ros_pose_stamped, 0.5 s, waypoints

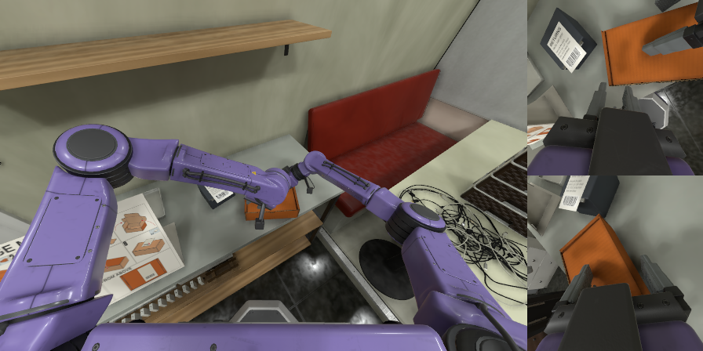R 582 -38 68, -5 72 -69, 92 -24 -32, 89. L 461 34 145, 34 27 -90, -23 -90 -36, 32. Base. Camera 126 0 683, 65 0 -76, 0 -100 0
right_pose: {position: {x: 0.5819, y: -0.0381, z: 0.0683}, orientation: {x: -0.764, y: -0.513, z: -0.196, w: 0.340}}
right_gripper: {position: 0.0889}
left_pose: {position: {x: 0.4609, y: 0.0335, z: 0.1450}, orientation: {x: -0.964, y: 0.147, z: -0.150, w: 0.162}}
left_gripper: {position: 0.0318}
base: {forward: 0.0000, left: 0.0000, turn_left: 0.000}

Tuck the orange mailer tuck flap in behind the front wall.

right_pose: {position: {x: 0.6023, y: -0.0627, z: 0.1099}, orientation: {x: -0.865, y: -0.418, z: -0.144, w: 0.239}}
right_gripper: {position: 0.0883}
left_pose: {position: {x: 0.4762, y: 0.0756, z: 0.1408}, orientation: {x: -0.910, y: 0.268, z: -0.166, w: 0.270}}
base: {forward: -0.0002, left: 0.0000, turn_left: 0.001}
